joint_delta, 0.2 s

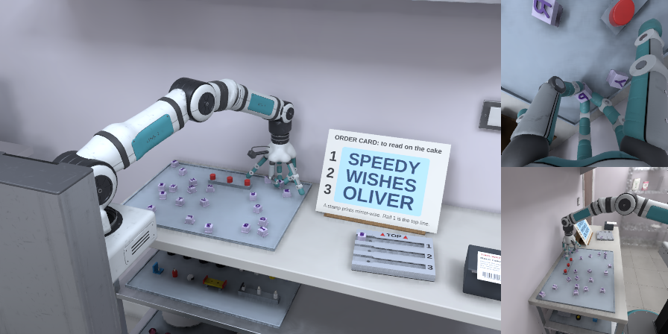R joints 17 69 47 0 64 -3, 753 -217 28, 0 0 -100, 97 -24 0, 19, tips 0 -17 146, 105 -34 136, 10 14 145, -10 15 146, -105 -34 136. Torso joints 750. Base. Camera -716 -707 860, 83 34 -45, 37 -93 -2

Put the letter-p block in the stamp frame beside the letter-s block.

R507445566500490554485t500512493i496501504m494491494r506490494l505502503 B500500500
